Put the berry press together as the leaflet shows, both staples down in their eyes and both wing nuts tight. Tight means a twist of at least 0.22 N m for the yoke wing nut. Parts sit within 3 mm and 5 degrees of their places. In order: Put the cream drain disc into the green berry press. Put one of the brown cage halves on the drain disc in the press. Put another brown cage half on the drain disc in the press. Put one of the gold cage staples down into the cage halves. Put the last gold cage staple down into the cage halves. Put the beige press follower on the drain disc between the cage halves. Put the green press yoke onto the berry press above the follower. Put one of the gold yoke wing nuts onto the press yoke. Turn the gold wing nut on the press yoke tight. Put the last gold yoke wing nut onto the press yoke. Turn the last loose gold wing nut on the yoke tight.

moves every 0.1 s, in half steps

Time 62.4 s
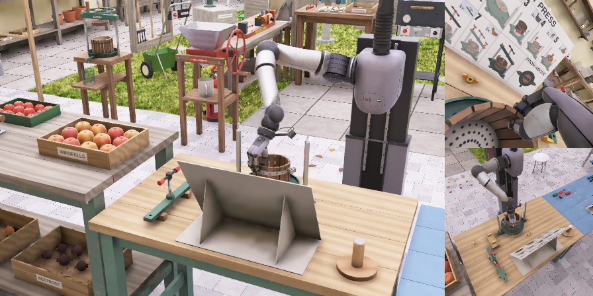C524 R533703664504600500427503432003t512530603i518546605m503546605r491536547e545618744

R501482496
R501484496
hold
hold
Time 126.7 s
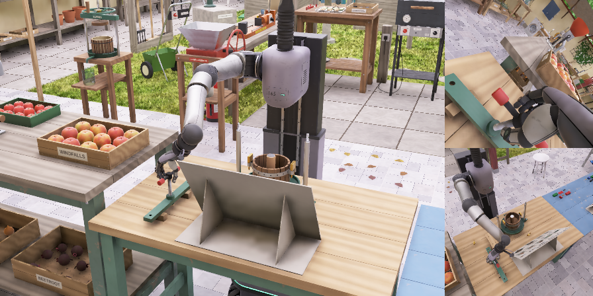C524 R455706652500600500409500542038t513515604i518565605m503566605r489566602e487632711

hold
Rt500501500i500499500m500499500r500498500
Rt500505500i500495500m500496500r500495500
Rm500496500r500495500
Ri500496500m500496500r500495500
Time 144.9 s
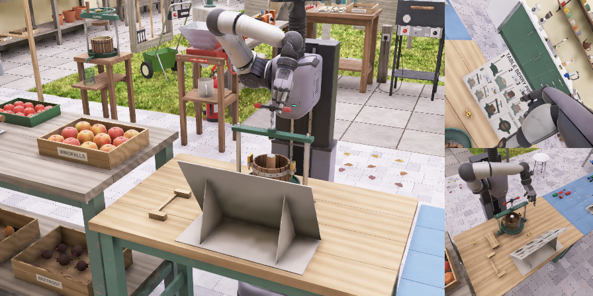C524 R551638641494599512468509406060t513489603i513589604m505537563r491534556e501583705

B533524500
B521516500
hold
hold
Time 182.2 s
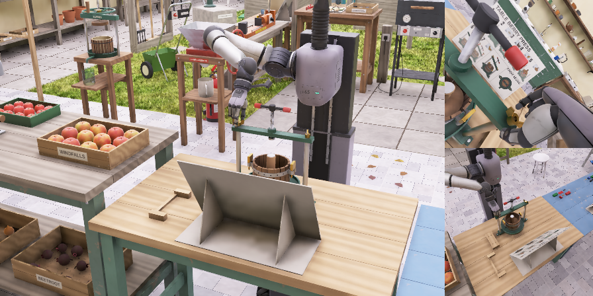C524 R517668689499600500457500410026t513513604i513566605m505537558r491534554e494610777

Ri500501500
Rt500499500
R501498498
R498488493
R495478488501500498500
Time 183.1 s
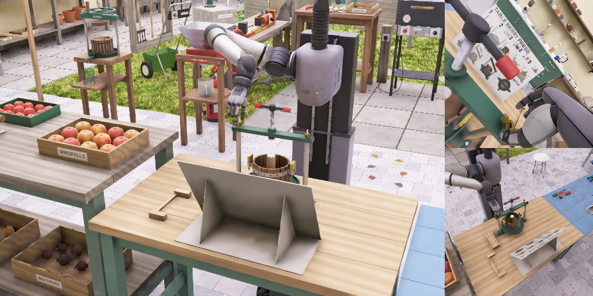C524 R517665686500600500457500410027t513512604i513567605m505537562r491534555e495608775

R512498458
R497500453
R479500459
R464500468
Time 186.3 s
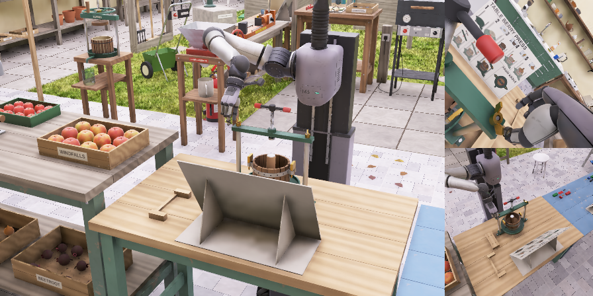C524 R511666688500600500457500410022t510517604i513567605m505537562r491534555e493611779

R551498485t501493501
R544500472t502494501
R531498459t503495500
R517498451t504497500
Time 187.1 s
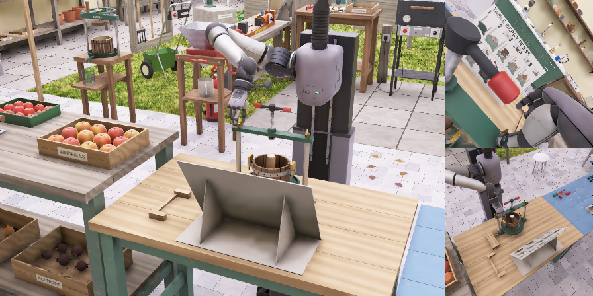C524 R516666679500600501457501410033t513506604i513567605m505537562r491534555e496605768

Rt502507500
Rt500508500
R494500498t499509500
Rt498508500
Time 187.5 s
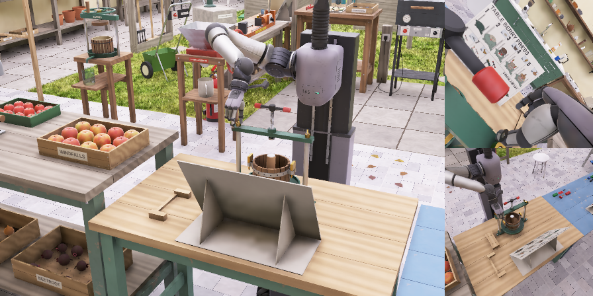C524 R514666679500600500457500410030t516509605i513567605m505537562r491534555e496606768

R498500499t497507500
Rt496506499
Rt495505499
R497498497
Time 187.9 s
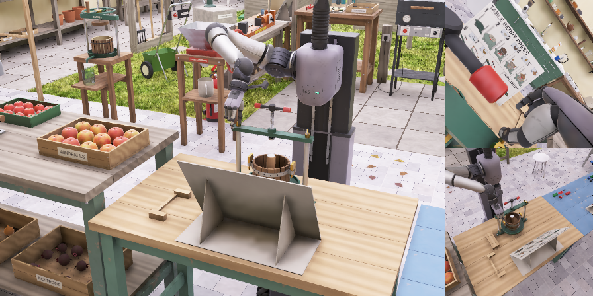C524 R513666678500600500457500410025t515514604i513567605m505537562r491534555e496606768

R490498497t496502500
R480498499
R470500509t496501500
R468500520t496500500
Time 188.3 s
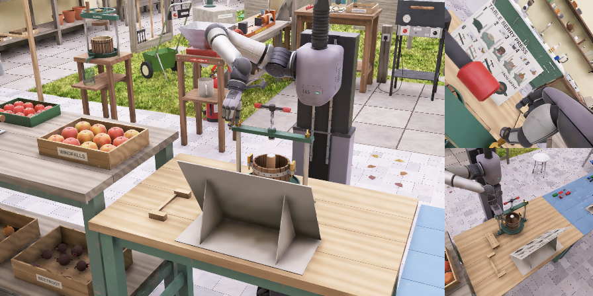C524 R511666678500600500457500410024t513515605i513567605m505537562r491534555e495607769

R472500534
R486500545t497498500
R505500551
R523500547t498496500
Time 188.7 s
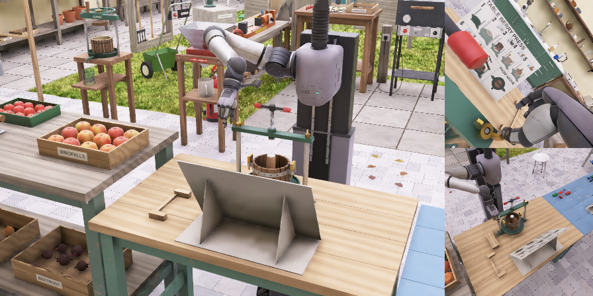C524 R507666684500600500457500410023t511516604i513567605m505537562r491534555e494610776

R538500536t498495500e494518523
R548500521t499494500e499504504
R553500505t500494500
R551498485t502495500
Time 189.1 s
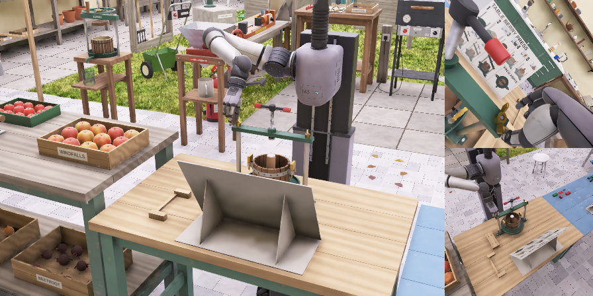C524 R513666688500600500457500410026t509513604i513567605m505537562r491534555e493611778

R545498470t503496500
R530498457t504497500
R515500450
R497500451t505500500
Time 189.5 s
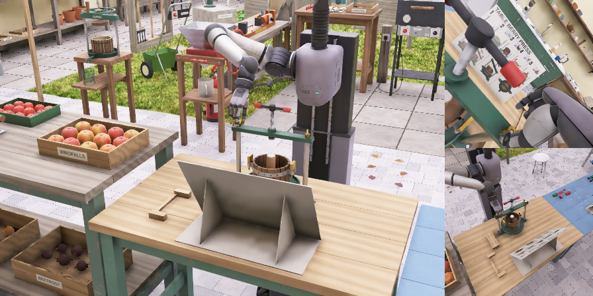C524 R518666684500600501457500410030t509509604i513567605m505537562r491534555e495607771

R480500455t505502500
R465498466t505504500
R453498482t503506500
R450500501t501507500
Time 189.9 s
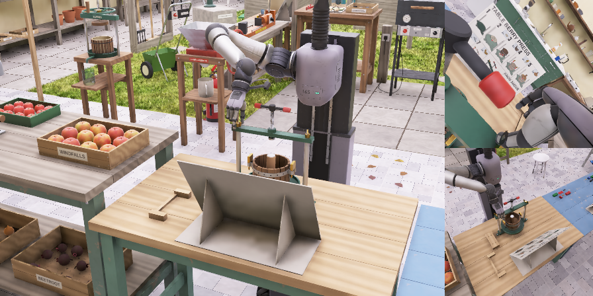C524 R515666678500600501457501410033t515506604i513567605m505537562r491534555e496606767

R452500517t499508500
R463500532t497507500
R477500543t496505500
R496500551t495502500
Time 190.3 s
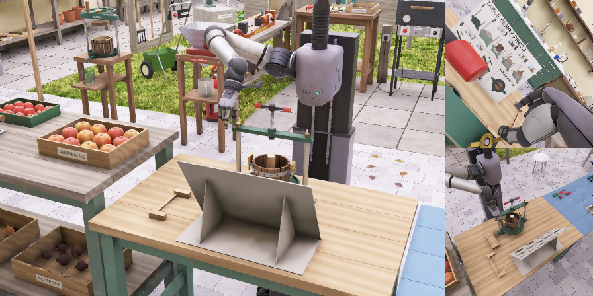C524 R508666681500600500457500410023t517516604i513567605m505537562r491534555e494609773

R515500551t494500500
R533500542t495497500
R544500528t496495501
R551500511t498494501
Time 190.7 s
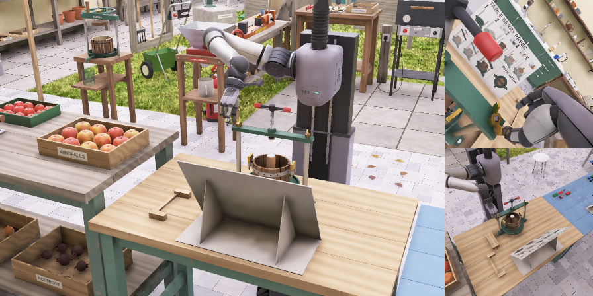C524 R510666688500600500457500410022t511518604i513567605m505537562r491534555e493612779

R553500495t500493501
R547500477t501494500
R539500462t502494500
R521498452t504496500
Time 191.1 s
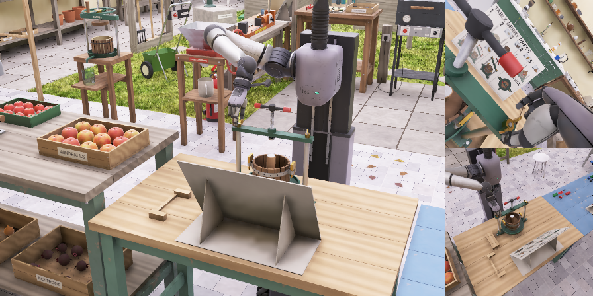C524 R517667686500600501457500410028t508511604i513567605m505537562r491534555e495608774

R502500447
R481500451t505501500
R466500462t505503500
R451500478t505505500
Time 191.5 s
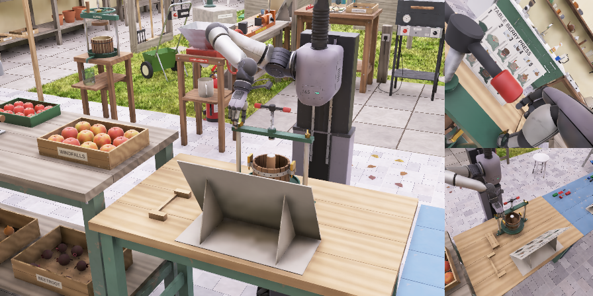C524 R516667679500600501457501410034t512505604i513567605m505537562r491534555e496605768

R440500492t503508500
R443500500t500511500
R455500502t496514500
Rt492516500
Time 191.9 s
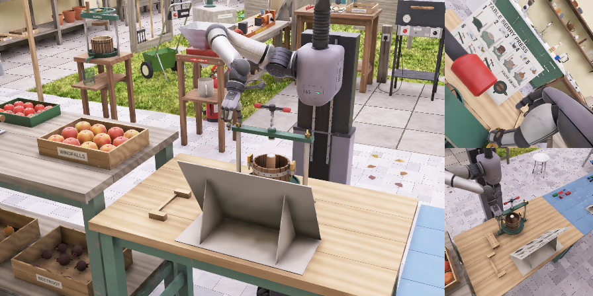C524 R511667678501600501457501410038t526501604i513567605m505537562r491534555e495607769

Rt488519500
Rt485521500
Rt483523500
Rt481525499
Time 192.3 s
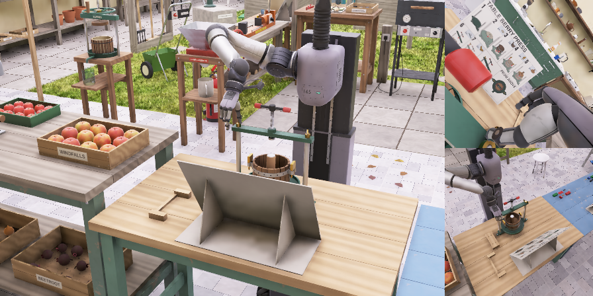C524 R510667679500600500457500410038t529501603i513567605m505537562r491534555e495608770

Rt480527498
Rt479528497
Rt478529496
Rt477530495
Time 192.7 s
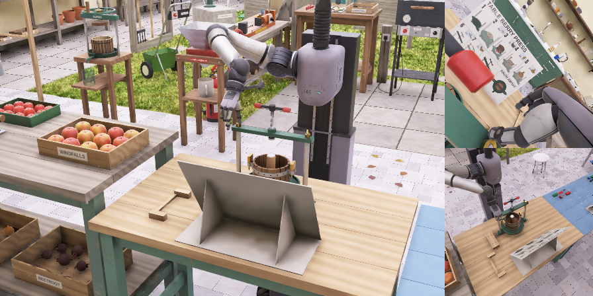C524 R510667679500600500457501410035t527504604i513567605m505537562r491534555e495608770

Rt477531495
Rt478531494
Rt478531493
R482502493t477528494i500504500
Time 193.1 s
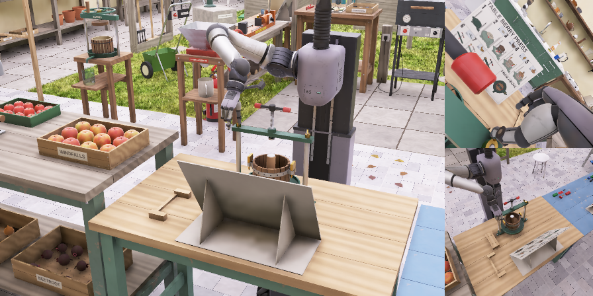C524 R510667679500600500456501410033t525507604i513567605m505537562r491534555e495608770

R500500490
R519500490t476527494e503494484
R527498489t477527493
R529494490t480526492
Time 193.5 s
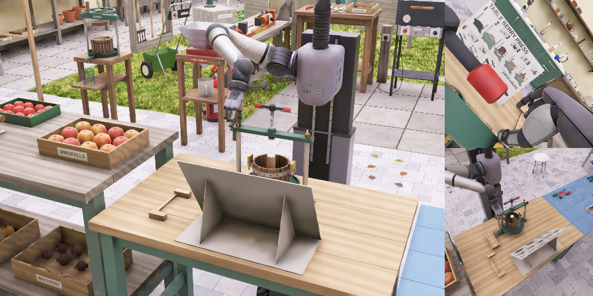C524 R513667678500600500456500410031t515510604i513571605m505537562r491534555e496606768

R518488494
R508478496t488516494
R500464500t492508497
R506448508t506484505
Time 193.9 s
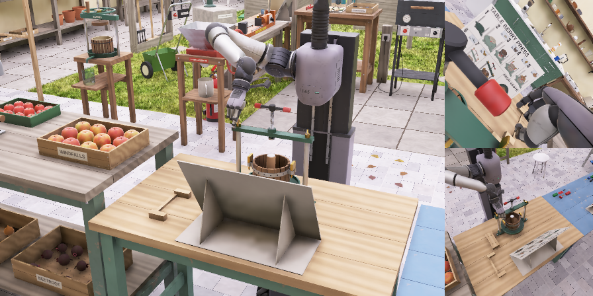C524 R515664677500600500457500410009t498532598i513571605m505537562r491534555e496605767

R515424523t511478506
R525404542t510481504
R535392568t508489502
R542392584
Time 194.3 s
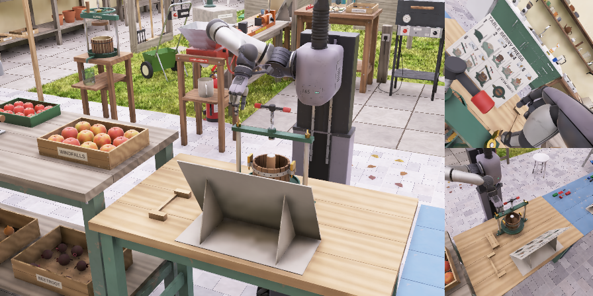C524 R518652682500600500457500410031t510510604i513571605m505537562r491534555e497602773

R540410580t503498500e497508560
R532434562e494516539
R519462536
hold
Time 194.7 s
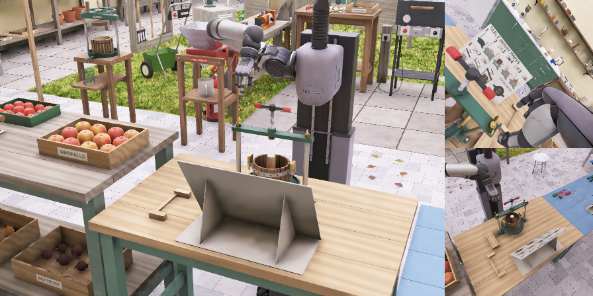C524 R523640692500600500457500410033t512508604i513571605m505537562r491534555e497604780

hold
hold
hold
hold
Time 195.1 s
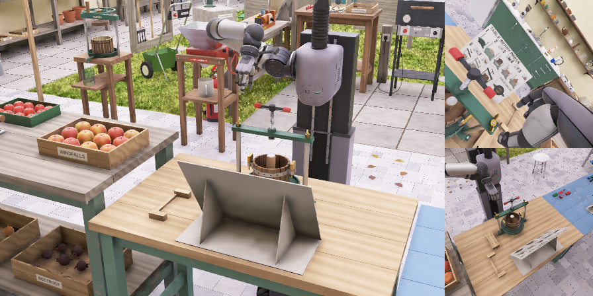C524 R523639693500600500457500410033t512508604i513571605m505537562r491534555e497604780

hold
hold
hold
hold
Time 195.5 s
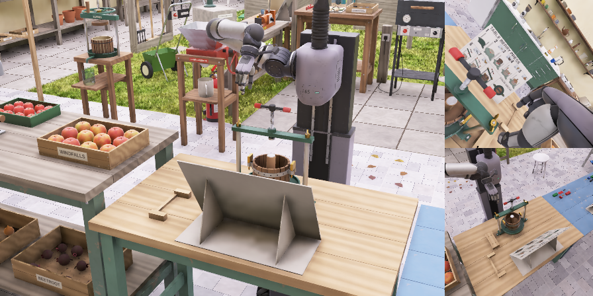C524 R523639693500600500457500410033t512508604i513571605m505537562r491534555e497604780

hold
hold
hold
hold
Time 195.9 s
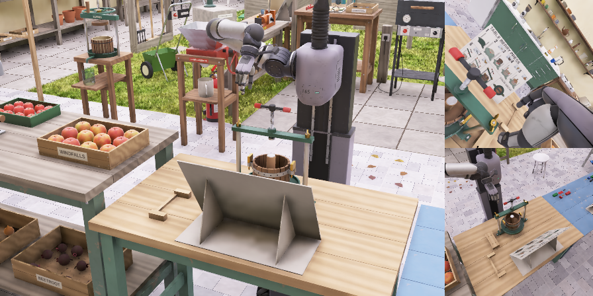C524 R523639693500600500457500410033t512508604i513571605m505537562r491534555e497604780

done
